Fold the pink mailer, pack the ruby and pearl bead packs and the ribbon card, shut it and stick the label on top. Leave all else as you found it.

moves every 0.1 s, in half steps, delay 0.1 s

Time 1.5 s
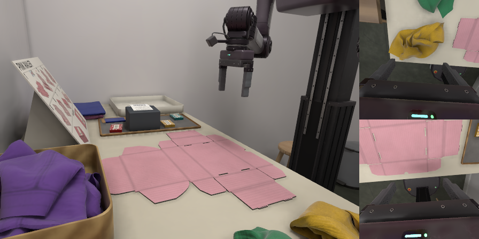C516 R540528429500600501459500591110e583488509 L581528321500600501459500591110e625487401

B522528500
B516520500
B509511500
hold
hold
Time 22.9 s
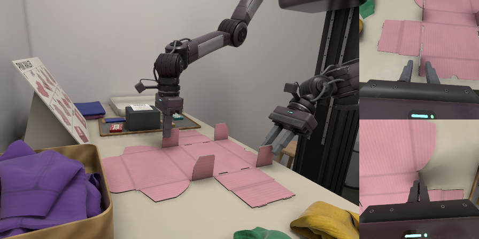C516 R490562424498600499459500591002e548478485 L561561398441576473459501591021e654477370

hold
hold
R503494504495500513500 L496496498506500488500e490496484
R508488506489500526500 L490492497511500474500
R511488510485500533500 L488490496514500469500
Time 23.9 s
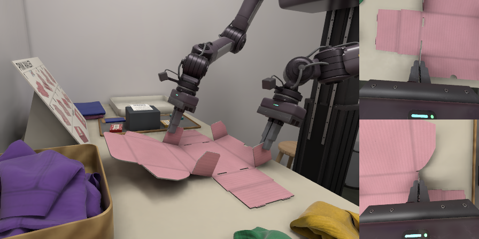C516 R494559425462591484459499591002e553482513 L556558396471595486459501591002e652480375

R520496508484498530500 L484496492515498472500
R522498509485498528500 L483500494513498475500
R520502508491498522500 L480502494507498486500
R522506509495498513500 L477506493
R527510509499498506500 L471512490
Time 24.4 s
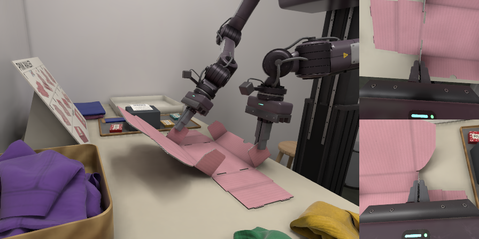C516 R498557428439575473460500592002e552479522 L553558394494600496460501592002e644487393

R535516507 L466518487498496508500
R542522506504494493500 L463526488
R546530508 L465530489498496508500
R545536509 L471536490
R541542508e505504503 L477538493497496505500
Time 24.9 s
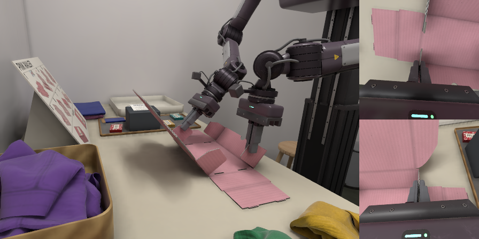C516 R503558431436571472461501592003e553479523 L546559390491600496460500592003e638487392

R535544507 L482540495497496505500
R526542502 L485542494
R521540499 L490544497
R513536497 L496540500
R508532497 L501536503496498503500
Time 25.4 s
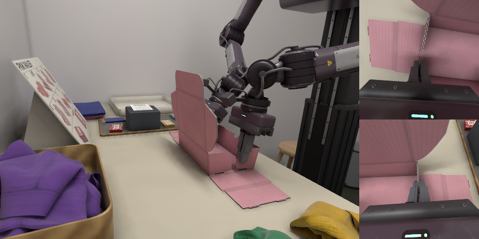C516 R510564434437572472460500592003e555480523 L540565388488599496459499591003e633488390

R504526497 L503530504
hold
hold
R503516499505502491500 L503524504497502501500
R504506502505508489500 L503516504497506505500
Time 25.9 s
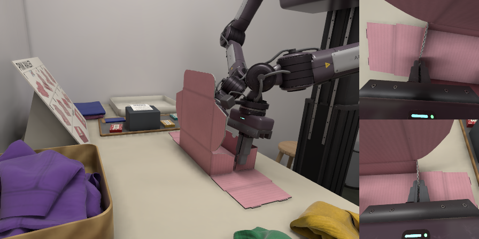C516 R510565433438573472460501592003e555481523 L540566388487599494459500591002e633488388

R503504504501506498500 L503510504496508507500
R503506504496502512500 L504504505496506507500
R501504503494502517500 L505502503496504507500
R501506503494502521500
R500514504
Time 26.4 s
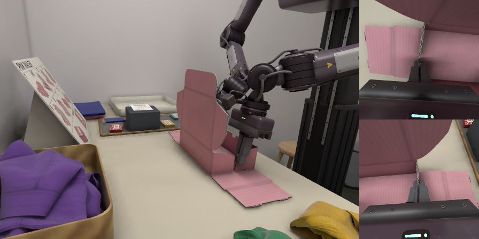C516 R510564433433569472463501593003e557482521 L540566388483598493463500593002e635487386

R502520505
R503524508500500504500
R504526509
hold
hold
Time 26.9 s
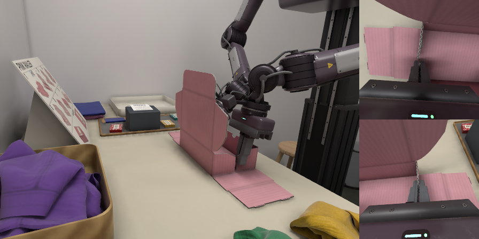C516 R510565433430565471462501593003e557482520 L540566388484598493463500593002e635487387

hold
L500500500498502504518
hold
hold
hold
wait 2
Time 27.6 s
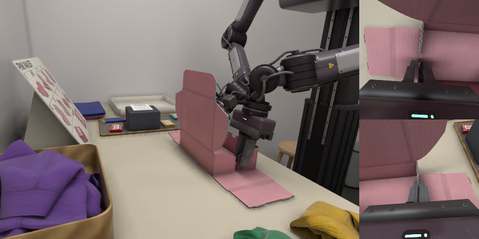C516 R510565433429564470462501593002e557482520 L540566388483598493464500593020e636487386

R506526510503502499500 L499478502498498504500
L503440499496496507500
L510426485497496514480e548490486
L517442462502498523500e567484487
L523464442507498530500
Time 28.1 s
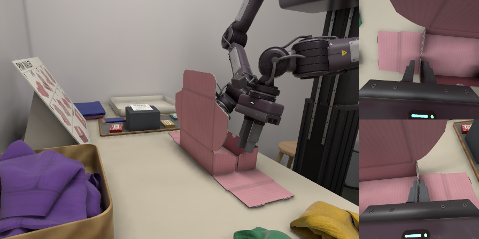C516 R510565433429564471463502593002e557482520 L542553384472596492462497592020e646485384

L523478433511498531500
L520488434516498526500
R505526512 L516498438523500521500e514498512
L514508446528500515500
L512510450530500511500
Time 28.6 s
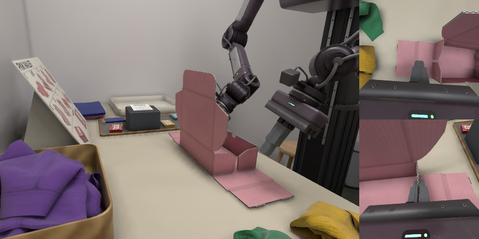C516 R510565433429564471463502593002e557482520 L547551368452588505463475590000e655483388

L513512453531502509500
L513512453532504508500
R505526512501500498500 L512510455532502508500
R505526512497500496500 L512510455531502509500
R504526513496500495500 L508512468523502507500
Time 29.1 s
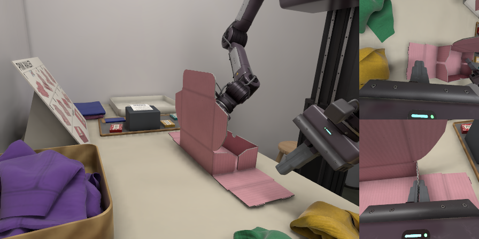C516 R510565433430564470463503593002e557482521 L551555353445576534469443576000e644483375

R505526512494500495500 L501518489512500504500
R505526512494500495500 L499522506503500499500
R505526512492500494500 L496524512
R505526512492500494500 L497524510
R506526510494500495500e500500500 L498524508
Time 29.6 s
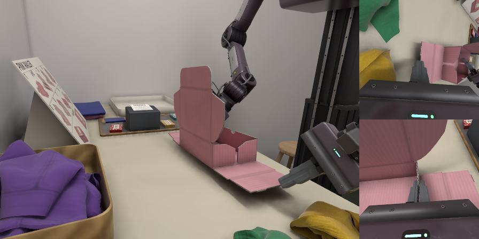C516 R510565433432564464463513592002e558481524 L551560353444573538470439573000e640482372

R506526510497500496500 L497518505
hold
hold
hold
hold
hold
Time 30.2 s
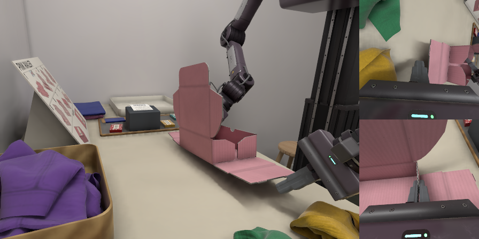C516 R510565434433563462463516591002e557480525 L550563353444573538470439573000e639482373

L499500502
L497500501
hold
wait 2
L493496519
L487492534500500500534
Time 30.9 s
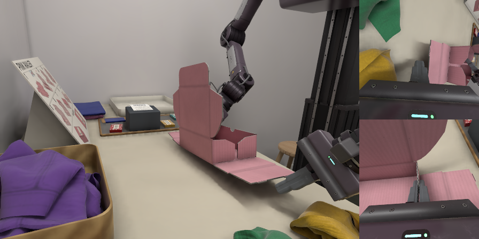C516 R510565434433563462463516591002e557480525 L550563353444573538470439573000e639482372

R508526506507502499500 L489486530
R508526506513502502500 L492482520
R509526505516500504500 L494482517
R508526506516500504500 L495480513
R508526506516500504500 L495480513
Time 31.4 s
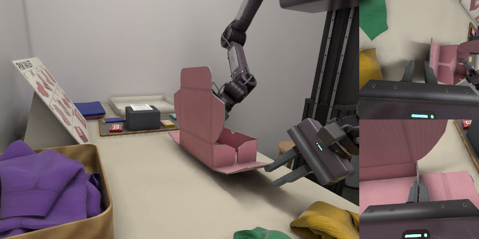C516 R510565433430564467463508593002e557481522 L548558359444573538470439573034e641484377

R508526506516500504500 L494482517500500500533
R507526508513500502500 L487482529
L482484545500500500521
L478486552
L479490554
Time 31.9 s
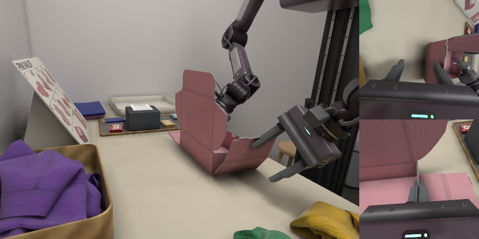C516 R510565433429564471463501593002e557482520 L544554368444573538469439573068e643485382

L479494554
L478498552502500501500
L480504548504500502500
L481512546504500502492
L481516542501498503500
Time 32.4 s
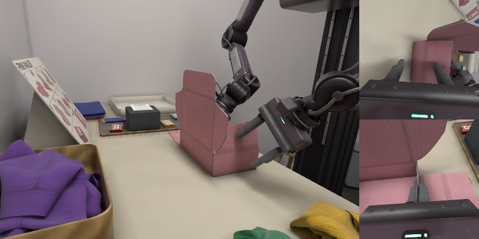C516 R510565433429564471463501593002e557482520 L538554381443572540470437571068e642486388

L478516538495496504483
L474514534490494506500
L472514528483492507483e508502545
L477516515473490504500
L481516506468490501500
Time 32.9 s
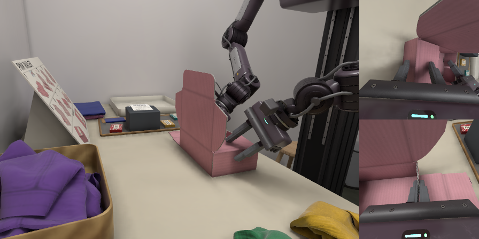C516 R510565433429564471463501593002e557482520 L533558388438572530469442575044e643487396

L486516502464492500500
L485518499464494500493
L486518497464496500500
L485520499465496498500
L486522497465496498500
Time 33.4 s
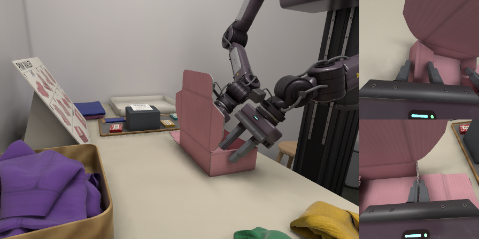C516 R510565433428564472464501593002e557482519 L530561388437578501464470588038e647486402

L485522494465498498500
L486522493465500498500
L488518492465500498500
L493512492478498500500
L498504495491498500500
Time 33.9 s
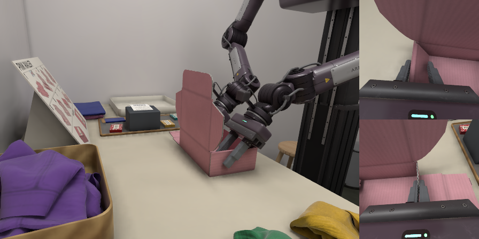C516 R510565433428564471464501593002e557482520 L527565387438575476462499593038e643487402

hold
hold
hold
R500500500500500500500 L500500500
hold
hold
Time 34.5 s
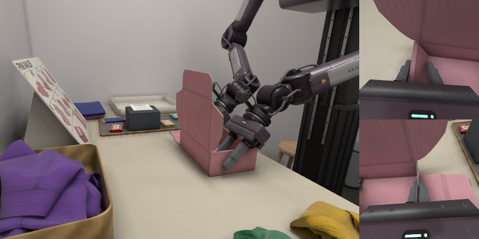C516 R510565433429564471463501593002e557482520 L526566386438574474462501592038e642488403

hold
hold
hold
R504514502502500501500 L508494502515502501500
R505526503 L512490504527502500500
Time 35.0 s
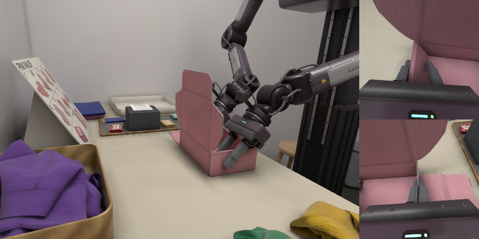C516 R510565433429564471464501593002e558482520 L527565387438575478462496593038e643487402

R504528505503500499500 L507498499507500499500
R504528505 L496510495482498500500
L493510496480498499500
hold
hold
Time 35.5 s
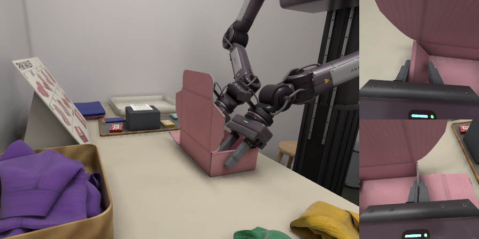C516 R510565433428564472464501593002e558482519 L528565387438574474462500592038e642487402

L498504495500500500490
L501506489500500500490
R504522505 L503506486503500499490
R503516504500500500500 L503502486506500501500
R502510501 L502498487509498505478
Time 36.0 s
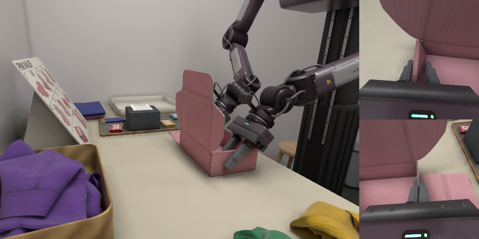C516 R510565433428564472464501593002e558482519 L528566385438575477462497593029e643487401

R502504501 L504496488511498505500
hold
R501504503499502502500 L505498491496498498500
L503498495488498496500
L502500496483498494500
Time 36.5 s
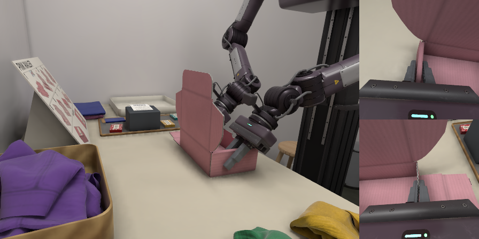C516 R510565433428564472464501593002e558482519 L528566384437574478462494592013e645487401

L503510499
L503520499
L503528499
L503536499499498497497
L503534499
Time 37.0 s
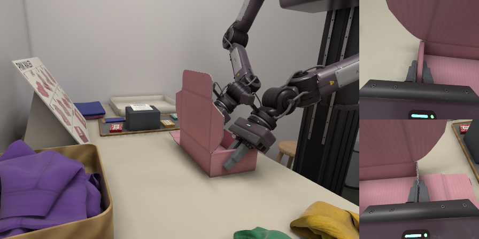C516 R510565433428564472464501593002e558482519 L528567383437574475463499593010e643487401

hold
hold
L503526499501496498497
hold
hold
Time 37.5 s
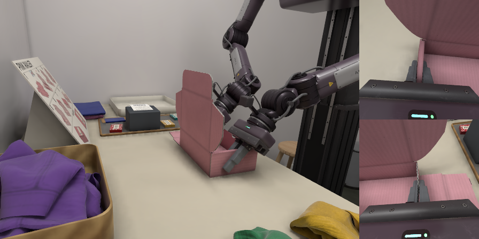C516 R510565433428564472464501593002e558482519 L528568383438574475463500593010e642487401

hold
R505496491 L504510502500496500495
R508490484499500502518 L504500502
R509488482 L504496502
hold
R511492492497498501500
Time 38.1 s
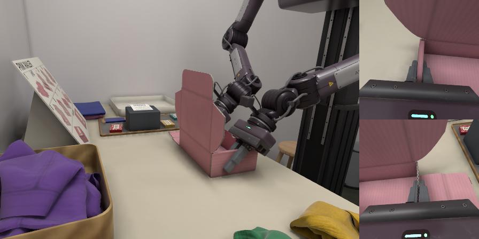C516 R510564431428564473465500594002e558483518 L529568383438574475462499593009e644487401

hold
hold
R504494502
R527466514e493492523
R547442531499500497480
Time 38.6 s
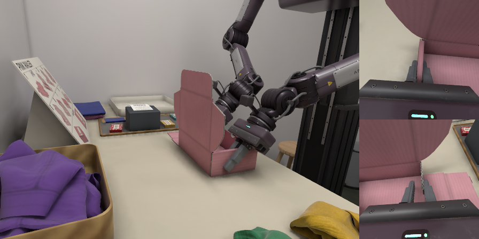C516 R512562431428563472465501594020e558482520 L528568383438574474461500592009e643487401

R534448547496498487500
R511466557490496475500
R493478562489496469500
R487486561488496467500
R486490558486496466500
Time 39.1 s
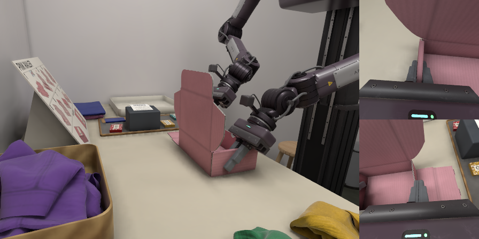C516 R517551443439572466464512592000e555473539 L529567384438574474461500592009e643487401

R486492558486494466500e478426570 L501500498500500500500
R481498558483492467500e474428554
R475506557480494469500
R470514554476494472500
R466518552473492473500
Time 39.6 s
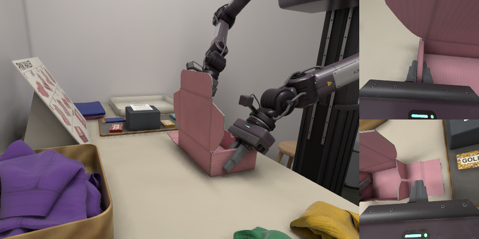C516 R512551459465580452466537587000e551455557 L528568384438574474462500592009e643487401

R465520551473492475500 L503498499504500502500
R467520546475494478500 L504498497508500502500
R484520523484496487500 L504498497510500503500
R498520499 L504500497511500505500
R505520489 L504500497511500505500
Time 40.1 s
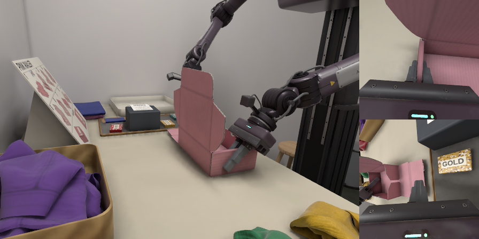C516 R503556471484573433472561574000e549451558 L528567383437575478461495592009e644487401

R505522489 L504498497509500505500
R505524494 L504498497509500505500
R505522494500500500500 L504498497510500503500
R503512495
R502502496 L501498498504500502500
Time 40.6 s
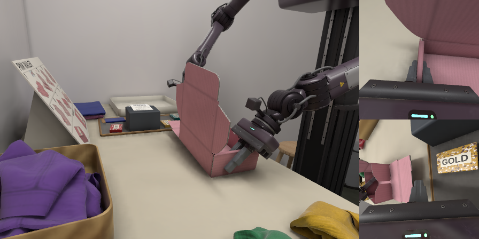C516 R504563469485573433472562573000e549457554 L529567383435574485462485591009e646487400

hold
hold
hold
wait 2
L504500500
hold
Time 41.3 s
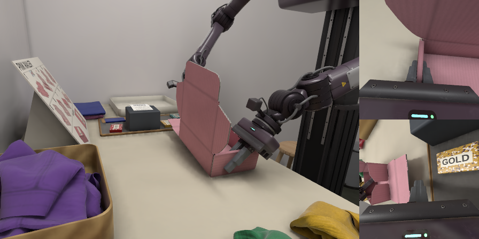C516 R504563469485573433472562574000e549457554 L529567383434574485462484591009e646487400

hold
hold
R509494482
R515490467500500500534 L501498498500500500500
R513486471 L503500499494500499500
R510482480 L501500503490500497500
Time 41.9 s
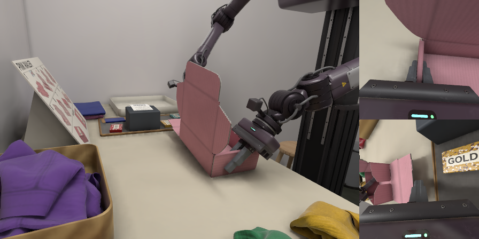C516 R505562465485573433472562574000e549457554 L529568382435574484462486591009e646487400

R510480485 L500500509490500497500
R509480487 L498500508489500495500
R507480486 L498502508489500495500
R509480482500500500540 L500502504490500497500
R514482469500500500533 L504502502495500497500
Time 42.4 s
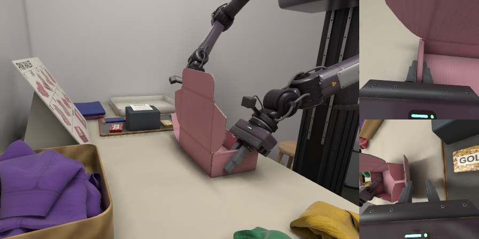C516 R507557462485573433472562574040e549456555 L529568383438574476462498592009e644487401

R519484454500500500521
R522486448e493514483
R522488448e493514483
R522492448
R521496450498500499500
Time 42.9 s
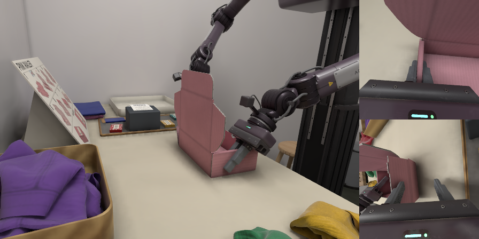C516 R511553449485573433472562574069e548459551 L529568383438574475462500592009e643487401

R520504452496500500500
R519510454496500500492
R516514456497502501500
R510514458500504504483
R506514458503506511500 L501502503500500500500
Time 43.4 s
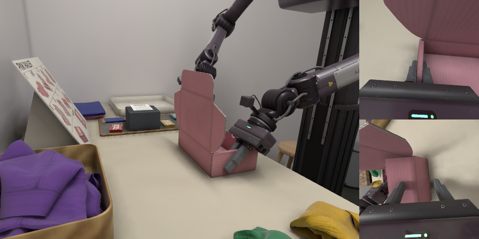C516 R515555438484571431473564572068e550465546 L529568383438574474462500592009e643487401

R500516464507510517487
R496514473516510522500
R491514486524510524500
R489516487524508524500e500520464
R488518489526506524493
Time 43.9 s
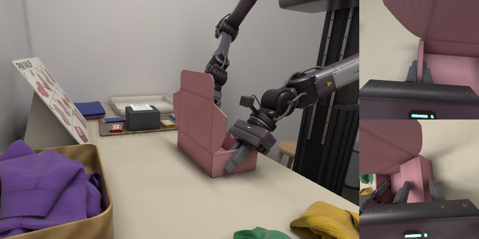C516 R515558431468574441469551581045e553472539 L529568383439574473460501592009e643487402

R487520491526504524500
R488520492526504524500
R488520494527504523500
R488522494527502523500
R485522494527502523500
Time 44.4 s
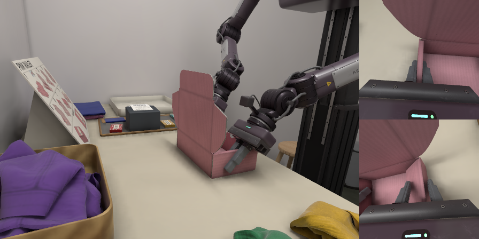C516 R512563429447577465465518592039e552478525 L529568383439574473460500592009e643487402

R486520497525502522500
R491510500515500514500
hold
hold
R495504504500500500490
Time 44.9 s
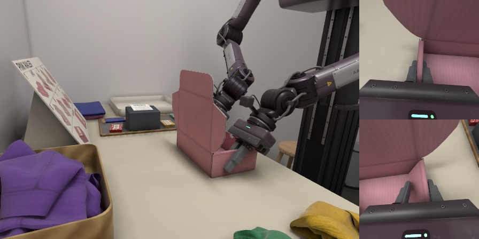C516 R510565429437574476465500594039e552480517 L529568383439574474460500592009e643487402

R495506509498500499490
R494504512496502500468
R495502513494502499500
R496498512490500497500
R496496512488500496500
